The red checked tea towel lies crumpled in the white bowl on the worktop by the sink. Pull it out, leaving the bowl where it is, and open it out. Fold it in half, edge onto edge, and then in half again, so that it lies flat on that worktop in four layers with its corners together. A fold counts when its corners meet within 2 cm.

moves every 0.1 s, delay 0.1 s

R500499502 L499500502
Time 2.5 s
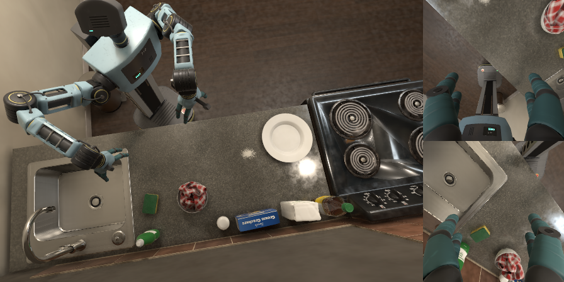C578 R392747278500600500559500581112t519434631i519566631m481566631r481434631e330692322 L477720334500600500442500419112t519566631i519434631m481434631r481566631e464696403

R499500501500499500500 L499500502
R498502497499496499500
R495508491498489497500
R493514483496480495500e487522490
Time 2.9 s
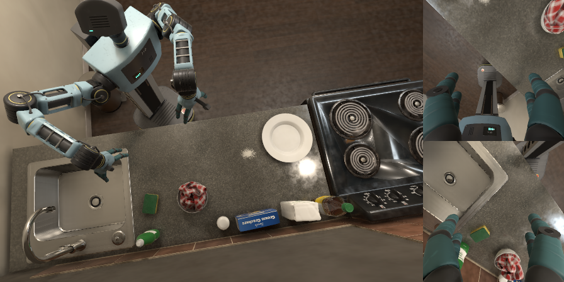C578 R392747277500600500557500582112t519434631i519566631m481566631r481434631e330693322 L477720333500600500441500419112t519566631i519434631m481434631r481566631e464696402

R493523476494471493500e483533485
R496531470491461493500e482543480
R503539467488452493500e485551475
R515545467484442495500e491557471
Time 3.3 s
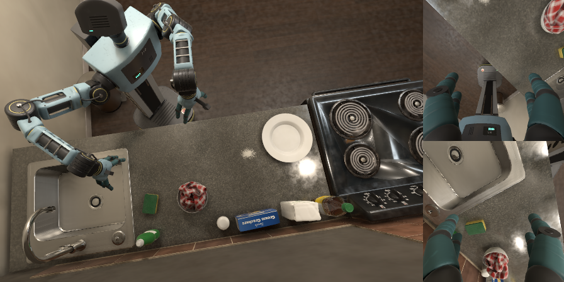C578 R390756268509599495525502597112t519434631i519566631m481566631r481434631e325702318 L477720333500600500441500419112t519566631i519434631m481434631r481566631e463697402

R530548469480434497500e501561467
R547547473475427499500e511562465
R564541478470422502500e523558463
R579531485465419505500e534550462
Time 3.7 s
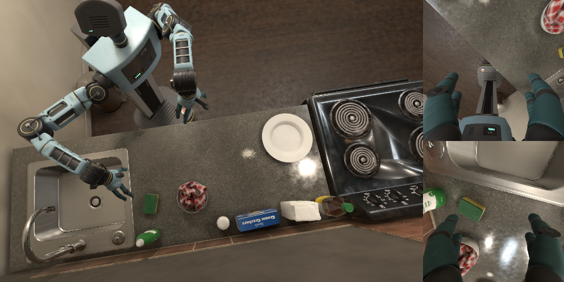C578 R400771257521597485453523585112t519434631i519566631m481566631r481434631e323721308 L477720333500600500441500419112t519566631i519434631m481434631r481566631e464696402

R589519493460419508500e544541465
R594507500457422510500e549530469 Le499502498
R592496507456427512500e551520472
R586486512456435512500e549510478
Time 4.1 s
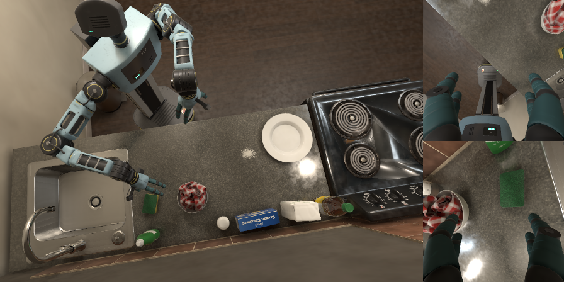C578 R429778254534589470407536501112t519434631i519566631m481566631r481434631e336737296 L477720333500600500441500419112t519566631i519434631m481434631r481566631e464696402

R574481516459445511500e543502483
R560481516465456509500
R543483514473468507500 L499500503
R526488510483480504500
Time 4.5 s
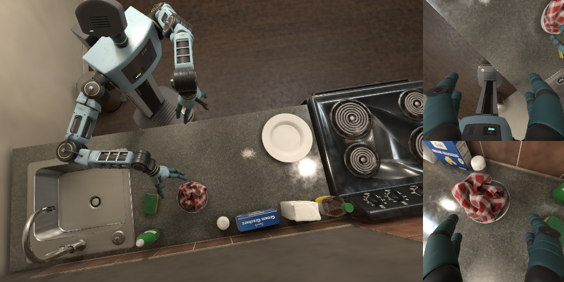C578 R454773258546578458425510435112t519434631i519566631m481566631r481434631e351739290 L477720333500600500441500419112t519566631i519434631m481434631r481566631e464696402

R513494506
R504497503
R501498502499499500500
hold
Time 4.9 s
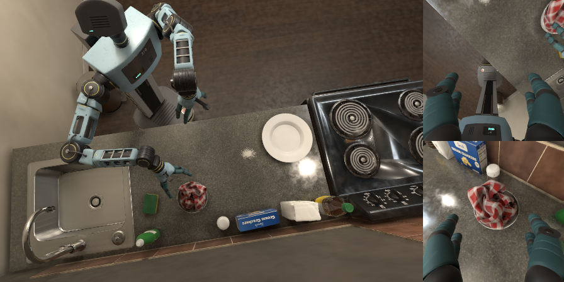C578 R459771259550575456433500426112t519434631i519566631m481566631r481434631e355739289 L477720333500600500441500419112t519566631i519434631m481434631r481566631e464696402

R500499502
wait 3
R499498503
hold
hold
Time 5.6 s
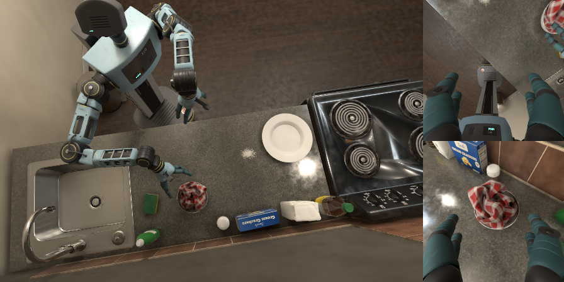C578 R459771260550575456433500425112t519434631i519566631m481566631r481434631e355739289 L477720333500600500441500419112t519566631i519434631m481434631r481566631e464696402

hold
R501500501t500502500i500498500m500498500r500502500 L504504510498496502500t500498500i500502500m500502500r500497500
R502502500t500512500i500488500m500488500r500512500 L508508518496492505500t500488500i500512500m500512500r500488500
R503504499 L515514531492485510500t500488500r500488500
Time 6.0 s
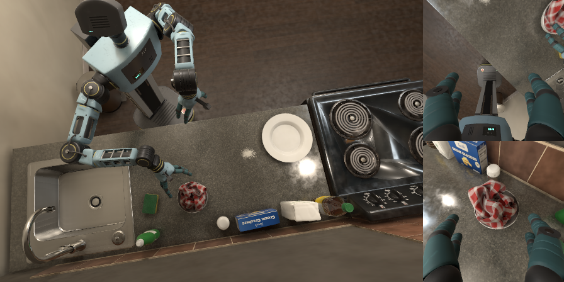C578 R459771260550574456433500425112t519435631i519565631m481565631r481435631e355739289 L478720334499600499443499418112t519565631i519435631m481435631r481565631e465696403

R505505499t500511500i500489500m500489500r500511500 L520518541490481513500t500489500i500511500m500511500r500489500
R505506498t500511499i500490499m500490499r500510499 L522520547489477516500t500489500i500511500m500511500r500489500e552494576
R505507497t500511500i500489500m500489500r500511500 L522522548489476516500t500489500i500511500m500511500r500489500
R503507496t500511500i500489500m500489500r500511500 L521523547489476517500t500489500i500511500m500511500r500489500
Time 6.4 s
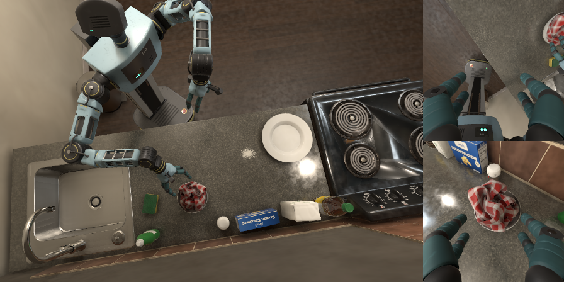C578 R461773259550575456433500425084t519450631i519551631m481551631r481449631e357739289 L484726346487598486464482409085t519550631i519449631m481449631r481551631e482691425

R503507496t500512500i500488500m500488500r500512500 L521523547489477516500t500489500i500511500m500511500r500489500
R504507497t500510500i500489500m500489500r500511500 L522523547489477516500t500489500i500511500m500511500r500489500
R505507497t500505500i500496500m500496500r500504500 L522523548489477516500t500489500i500511500m500511500r500489500
R505506497t500503500i500495500m500495500r500505500 L522523547489476516500t500495500i500510500m500510500r500490500e511531572
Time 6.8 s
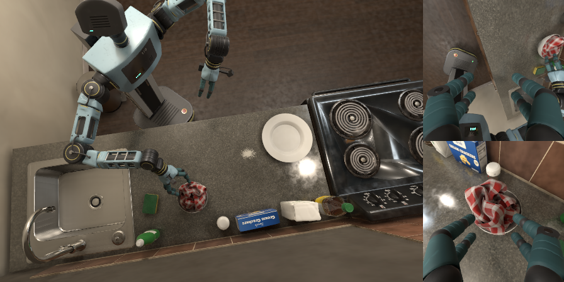C578 R462775257550575456433500425058t519464631i519538631m481538631r481462631e358740289 L491734361476592468494466406059t519536631i519461632m481461632r481538631e493695451

R505506497t500502500 L522524547489476516500t500495500i500505500m500505500r500495500e505534570
R504507497t500507499i500489499m500489499r500511499 L522523547489476516500t500499500i500501500m500501500r500499500e499539568
R504507497t500503499i500496499m500496499r500504499 L521523547489477516500t500494499i500506499m500506499r500494499e494545565
R504507496t500499500i500499500m500499500r500501500 L521524546489477516500t500499500i500501500m500501500r500499500e489550560
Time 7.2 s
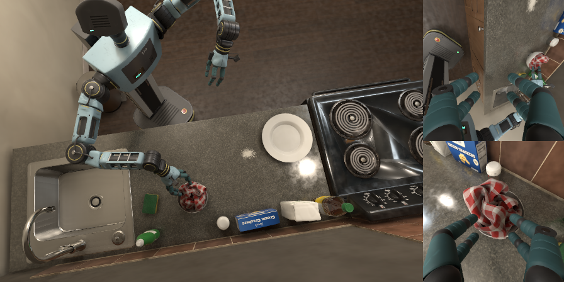C578 R464778256550575456433500425048t519468631i519533631m481532631r481468631e360741289 L499742376471581448527455415047t519531631i519468632m481468632r481532632e496706475

R505507496t500503500i500497500m500497500r500503500 L520523544490477516500i500502500m500502500r500498500
R505508495t500505500i500492499m500492499r500508499 L517520538491480514500
R506510494t500504500i500496500m500496500r500504500 L513516530493485511500t500501500
R508512492t500507499i500489498m500489498r500511498 L507510518496491506500
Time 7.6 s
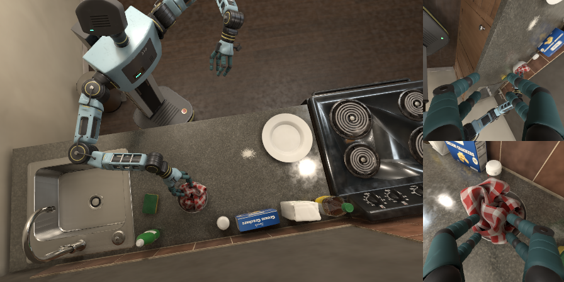C578 R466780254550575456433500425040t519471631i519528631m481528631r481472631e362742288 L505749390473568432555453431044t519530631i519470631m481470631r481530631e491723495

R509514491t500500501i500501501m500501501r500499501
R508514492
R506511494t500504501i500497501m500497501r500503501
R503506497
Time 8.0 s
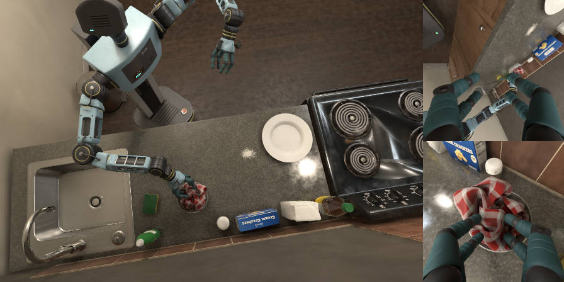C578 R469785251550575456433500425037t519473631i519526631m481526631r481474631e365744288 L507751393475566429560453436044t519530631i519470631m481470631r481530631e488730500

R501502499
Rt500506500i500495500m500495500r500505500
Rt500506500i500495500m500495500r500505500
Rt500506500i500495500m500495500r500505500
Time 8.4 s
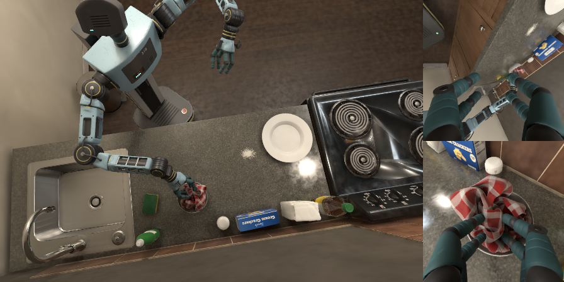C578 R469786251550575456433500425024t519480631i519520631m481520631r481480631e366744288 L507751393475566429560453435044t519530631i519470631m481470631r481530631e488730500

Rt500506500i500495500m500495500r500505500
Rt500506500i500495500m500495500r500505500
Rt500506500i500495500m500495500r500505500
Rt500506500i500495500m500494500r500505500
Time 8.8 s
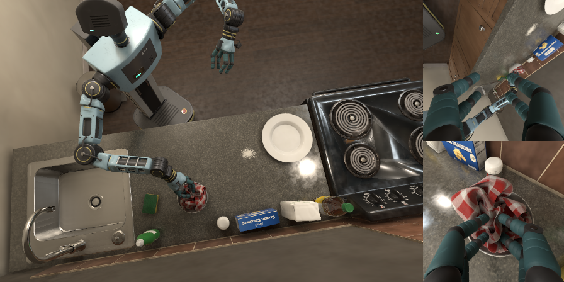C578 R469786251550575456433500425012t519487632i519515631m481516631r481485631e366744288 L507751393475566429560453435044t519530631i519470631m481470631r481530631e488730500

Rt500506500i500495500m500494500r500506500
Rt500506500i500495500m500494500r500506500
Rt500506500i500495500m500494500r500506500
Rt500507499i500494499m500493499r500506499
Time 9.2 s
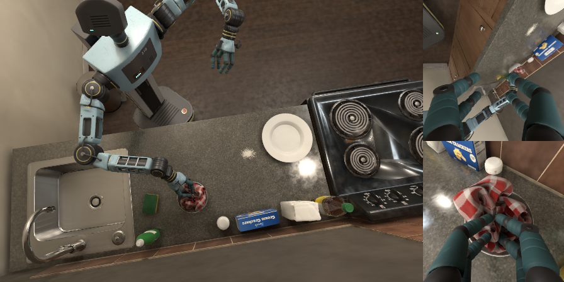C578 R469786251550575456433500425002t519493632i519511632m481511632r481489632e366744288 L507751393475566429560453435044t519530631i519470631m481470631r481530631e488730500

Rt500507499i500493499m500492499r500507499
Rt500504499i500497499m500492499r500508499
Rt500508496i500491496m500491496r500509496
Rt500518490i500476487m500477487r500524487
Rt500525484i500465477m500466476r500535476
Rt500528482i500461474m500463473r500538473
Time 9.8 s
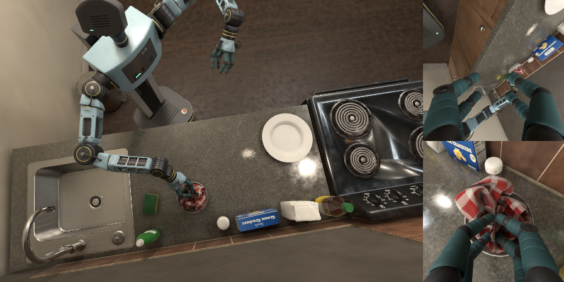C578 R469786251550575456433500425000t519495633i519511632m481508632r481491633e366744288 L507751393475566429560453435044t519530631i519470631m481470631r481530631e488730500

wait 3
L499499501
R499499499
hold
L499499501
hold
hold
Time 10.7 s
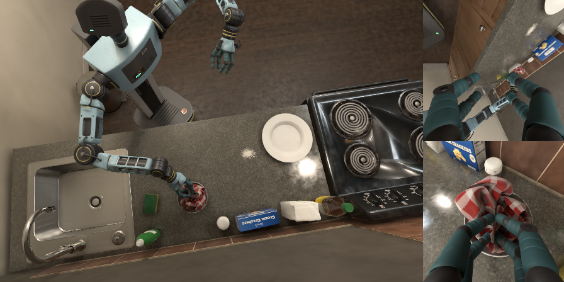C578 R469786250550575456433500425000t519495632i519511632m481508632r481491632e366744288 L507751393475566429560453435044t519530631i519470631m481470631r481530631e488730500

R499498501e500496500 L499498501
R499494501e501490500 L499493501e501495499
R499486500e501484500 L499486501e501488499
R499479500e501478500 L499478501e501480499
R499471500e501473500 L499471501e501472499
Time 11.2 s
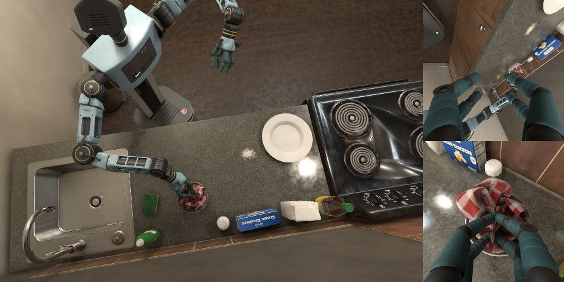C578 R469784250550574456433500425000t519495632i519511632m481508632r481491632e366742288 L507748393475566429560453435044t519530631i519470631m481470631r481530631e488728500

R499465501e501470500 L498465500e501468498
R499465501e501471500 L498466500e501469498
R499470501e501473500 L499471500e501472499
R499473501e501474500 L499474501e501473499
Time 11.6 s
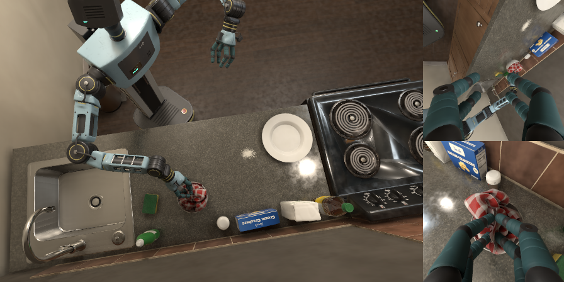C578 R469773250550575456433500425000t519495632i519511632m481508632r481491632e366732288 L506737393475566429560453435044t519530631i519470631m481470631r481530631e488719500

R499473501e501473500 L499473501e501472499
R499470501e501472500 L499471501e500471499
R499474501e501475500 L499474501e501474499
R499474500e501476500 L499475501e501474499
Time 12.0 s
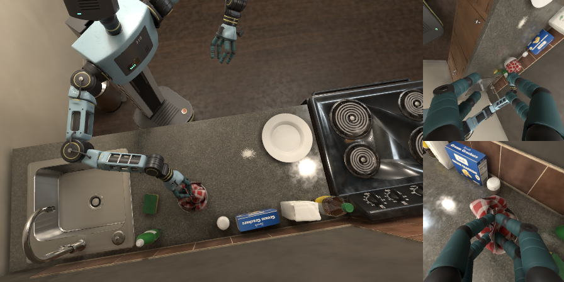C578 R469764250550575456433500425000t519495632i519511632m481508632r481491632e366723288 L507728393475566429560453435044t519530631i519470631m481470631r481530631e488710500

R499474500e502475500 L499474501e501473499
R499472500e501473500 L499472501e500471499
R499475501e501474500 L499475501e500473500
R499478501e501476500 L498479501e500475500
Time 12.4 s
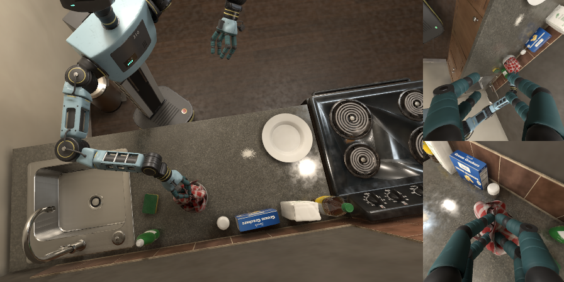C578 R469755250550575456433500425000t519495632i519511632m481508632r481491632e366715288 L507719393475566429560453435044t519530631i519470631m481470631r481530631e488701500

R499484501e501480500 L498485501e500480500
hold
hold
hold
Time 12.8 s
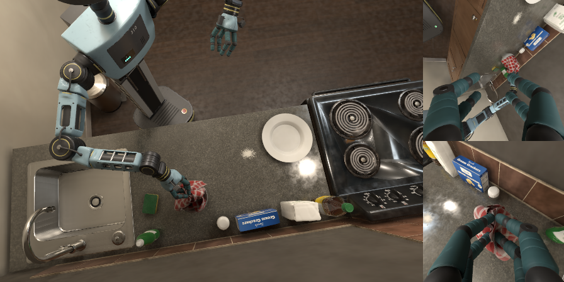C578 R469750250550574456433500425000t519495632i519511632m481508632r481491632e366708288 L506715393475566429560453435044t519530631i519470631m481470631r481530631e488695500

hold
hold
L499498501
hold
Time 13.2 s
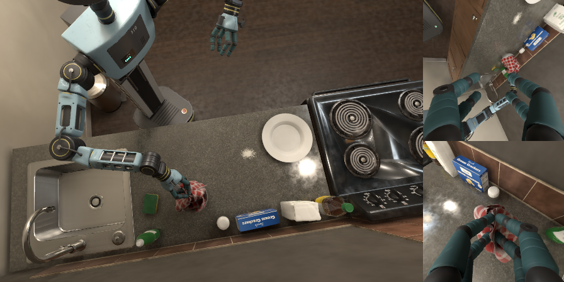C578 R469750250550575456433500425000t519495632i519511632m481508632r481491632e366707288 L507715393475566429560453435044t519530631i519470631m481470631r481530631e488694500

hold
hold
hold
R498488502 L499504500500499505500
R498475503500501499500 L500509499500498511500
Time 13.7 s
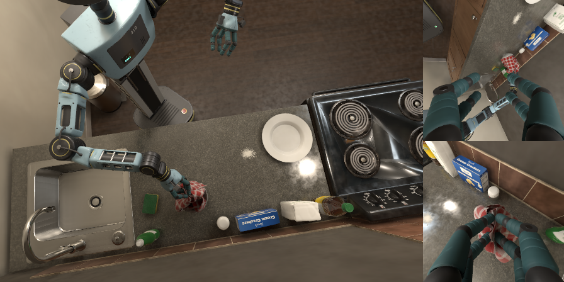C578 R469750250550575456433500425000t519495632i519511632m481508632r481491632e366707288 L507715393475566429560453435044t519530631i519470631m481470631r481530631e488694500

R498457504 L500516499500496520500
R498444504500502498500 L501522498500495527500
R498436505 L501525498501494531500
R498433505501502499500 L501527498501494533500
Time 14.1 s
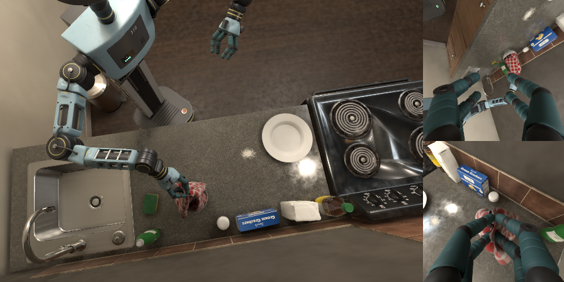C578 R469737251550574455432501426000t519495632i519511632m481508632r481491632e366705288 L507720392463558428572469438044t519530631i519470631m481470631r481530631e489695499

R498432505501502499500 L501527498501494533500
R498432505501502498500 L501527498500494533500
R497432505501502498500 L501527497500494533500e512508487
R497432506501502498500 L500527498500494533500e512511486
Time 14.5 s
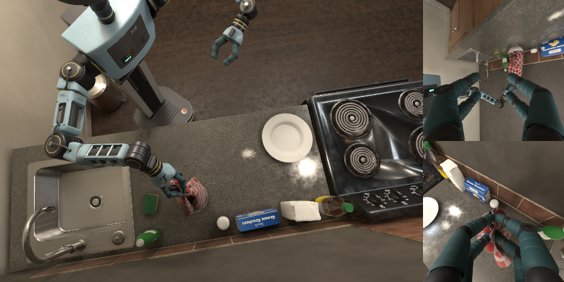C578 R468714252550574455431503428000t519495632i519511632m481508632r481491632e368699288 L507729391449542425582499443044t519530631i519470631m481470631r481530631e492695496

R497435510502503498500 L500527498501494533500
R497438515504504497500 L500527498501494533500
R497444522507505496500 L500527497501494533500
R497447527509505494500 L499527497501494533500
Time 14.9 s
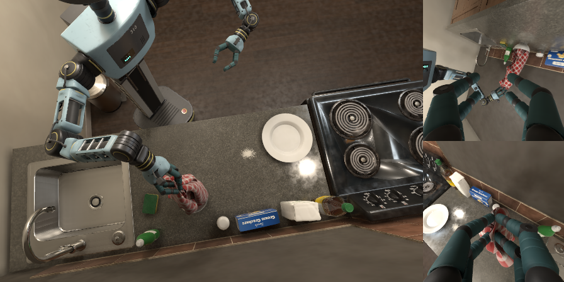C578 R468691257551574456428508431000t519495632i519511632m481508632r481491632e374689289 L507739389441518421578536449044t519530631i519470631m481470631r481530631e497700490

R497450531510505494500 L499526497502496532500
R497451532510506493500 L498523496502498531500
R496451532511506493500 L497520495503502530500
R496452532511506493500 L496518494504505530500
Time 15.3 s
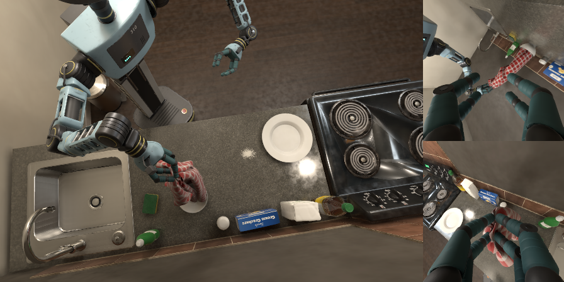C578 R467676266553575461425520437000t519495632i519511632m481508632r481491632e378684290 L507746388441499419564560452044t519530631i519470631m481470631r481530631e499704485

R497452532511506494500 L496517494505507530500
R497453533511506494500 L495516493505508530500
R498455536511506494500 L495516493505508530500
R498460540512506494500 L495515494504508530500
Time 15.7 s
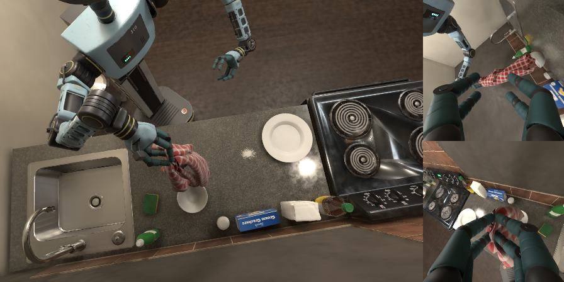C578 R467660276556576467423533446000t519495632i519511632m481508632r481491632e383676294 L506751386438482424535580452044t519530631i519470631m481470631r481530631e503710475

R499467546512505495500e510474516 L494515494504508530500
R499472551512505496500e506473517 L494515494505508530500
R500475553513505497500e503472518 L494516493505508529500
R500476554513506497500e502472519 L494515493505508529500e492533477
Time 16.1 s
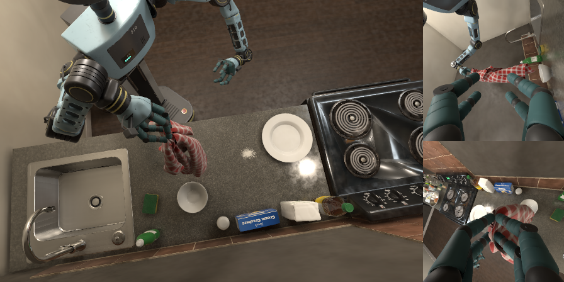C578 R467650291558577473422544456000t519495632i519511632m481508632r481491632e387668299 L505756384440464428501589455044t519530631i519470631m481470631r481530631e504719465

R501477554513506497500e503473520 L494514492504508526500e490531480
R501477555513506497500e505476521 L493511491504508522500
R501477555513505497500e505476523 L492508489503508515500
R500477554514505496500e506478523 L491505487503507510500
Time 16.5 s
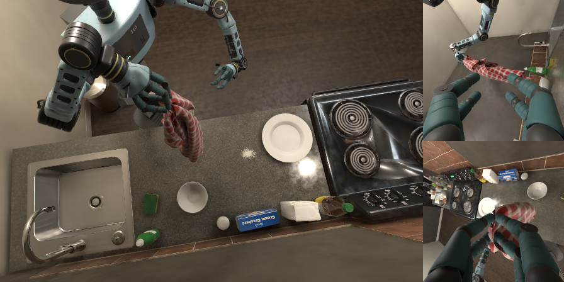C578 R467642310559578481421552469000t519495632i519511632m481508632r481491632e387658305 L504760381446451432470587460044t519530631i519470631m481470631r481530631e502729458

R500477554514505496500 L490504486502507507500
R500477553514505496500 L490503486502507506500
R500479551512505497500 L490503485502507505500
R500482547511505498500 L491503486502507505500
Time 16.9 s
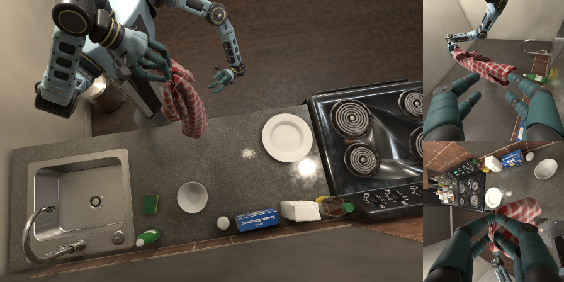C578 R468634328561578490421559482000t519495632i519511632m481508632r481491632e390651313 L501762376445447436460585465044t519530631i519470631m481470631r481530631e500733452

R500487542510504499500 L492503488502506504500
R499489538509504500500 L493502491502505504500
R499491535508504500500 L495501494
R498492533508504500500
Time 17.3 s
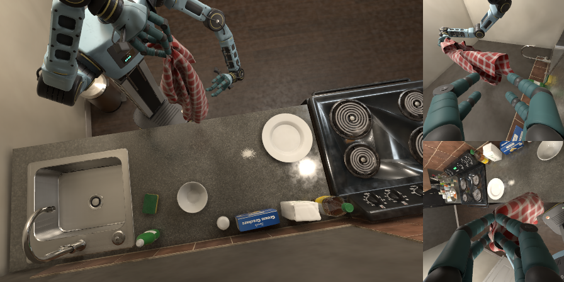C578 R468630342561579495421561493000t519495632i519511632m481508632r481491632e393647321 L499763373443446438453583470044t519530631i519470631m481470631r481530631e498735446

R498494529507503500500
R498495523505502500500
R498497514503501500500
R498498506
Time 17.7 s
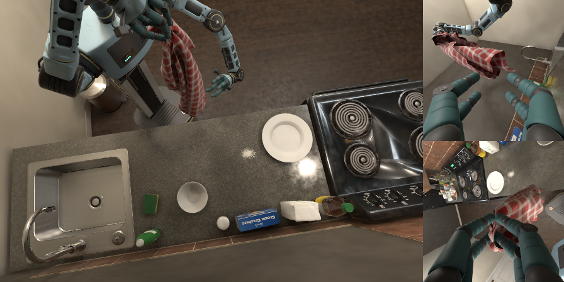C578 R468628351561580499420561500000t519495632i519511632m481508632r481491632e395645326 L499763372443445438452583471044t519530631i519470631m481470631r481530631e498736446

hold
hold
hold
hold
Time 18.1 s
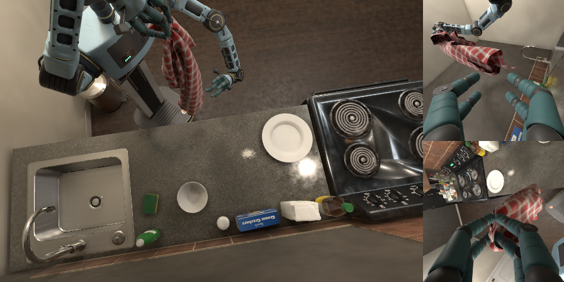C578 R468628352561580499420561501000t519495632i519511632m481508632r481491632e395644327 L499763372443446438452583471044t519530631i519470631m481470631r481530631e498736446

hold
hold
R497499500
hold
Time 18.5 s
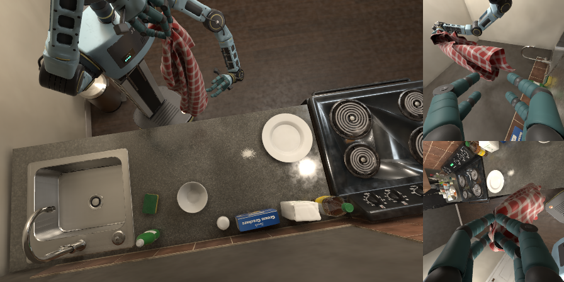C578 R468628352561580499420561501000t519495632i519511632m481508632r481491632e395644327 L499763372443446438452583471044t519530631i519470631m481470631r481530631e498736446

hold
hold
hold
hold
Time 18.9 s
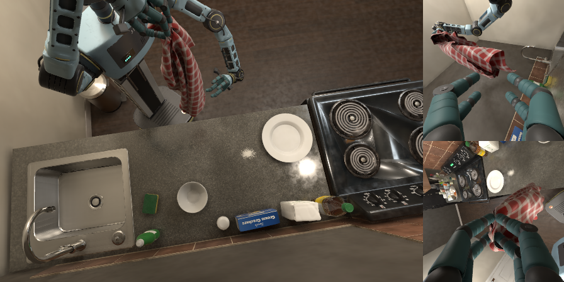C578 R468628352561580499420561501000t519495632i519511632m481508632r481491632e395644327 L499763372443446438452583471044t519530631i519470631m481470631r481530631e498736446

hold
hold
hold
hold
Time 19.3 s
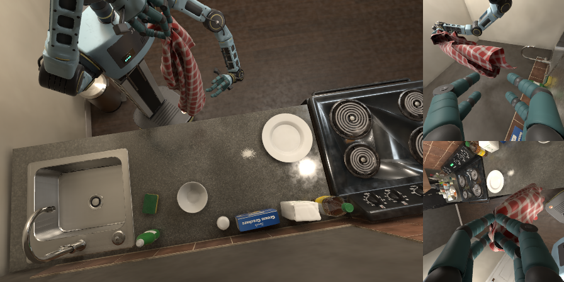C578 R468628352561580499420561501000t519495632i519511632m481508632r481491632e395644327 L499763372443446438452583471044t519530631i519470631m481470631r481530631e498736446

hold
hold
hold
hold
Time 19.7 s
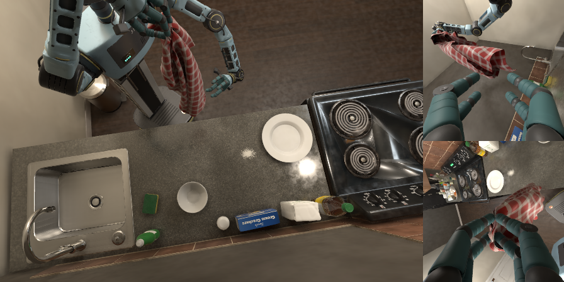C578 R468628352561580499420561501000t519495632i519511632m481508632r481491632e395644327 L499763372443446438452583471044t519530631i519470631m481470631r481530631e498736446

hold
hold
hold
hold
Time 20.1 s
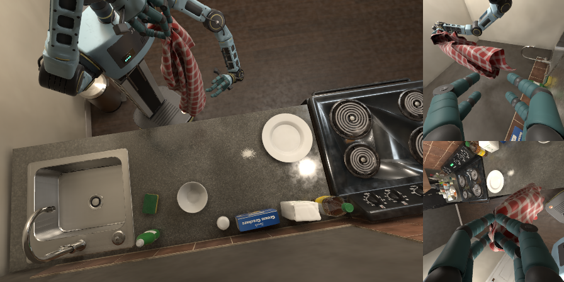C578 R468628352561580499420561501000t519495632i519511632m481508632r481491632e395644327 L499763372443446438452583471044t519530631i519470631m481470631r481530631e498736446

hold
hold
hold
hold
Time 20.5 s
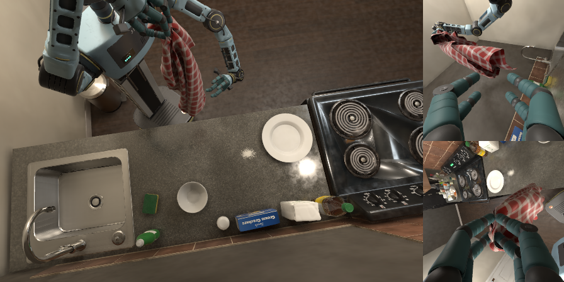C578 R468628352561580499420561501000t519495632i519511632m481508632r481491632e395644327 L499763372443446438452583471044t519530631i519470631m481470631r481530631e498736446

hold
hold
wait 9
R498500500498497500500 L497499500494495495500t500498499i500504499m500504499r500496499
R498500500495493500500 L495500500488488488500t500494499i500509498m500509498r500491498
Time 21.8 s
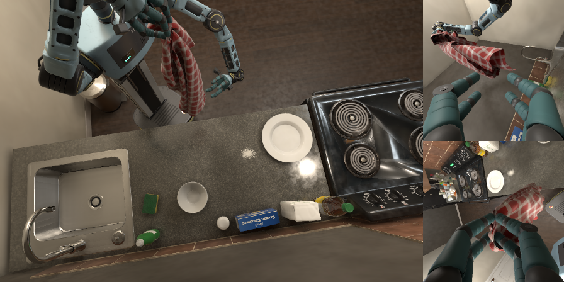C578 R468628352561580499420561501000t519495632i519511632m481508632r481491632e395644327 L499763372443445438453583470044t519530631i519470631m481470631r481530631e498736446

R498500500491488500500 L492500499479479480500t500498499i500504499m500504499r500496499
R498499501487484500500 L490501498472472474500t500500501i500499500m500499500r500501500
R498499501485481500500 L488502498467468470500t500502501e494509501
R498499501484480500500 L488502498466466468500e494509500
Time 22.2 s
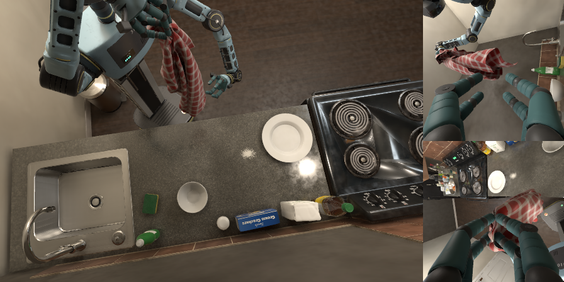C578 R468628352561580499421560483000t519495632i519511632m481508632r481491632e395645327 L496764371445443439482580442038t519528631i519474630m481474630r481526630e497737447

R498500500484480499500 L488502498466465467500
R498500500484480499500 L488501497466465467500
R498500500484480499500 L488502498467466467500
R498499500484480500500 L489501498469466466500
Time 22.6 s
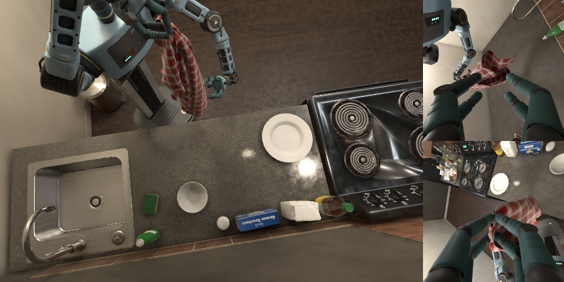C578 R468628352561579499429554455000t519495632i519511632m481508632r481491632e396645326 L493764371447440440536548420040t519528631i519472631m481472631r481528631e495740448

R498499500485480500500 L490501498472466465500
R498499501485480500500 L490501499475465465500e501499513
R498500501484480500500 L491501499476465465500e502498516
R498500501484479500500e495498500 L490501499477465465500e501499518
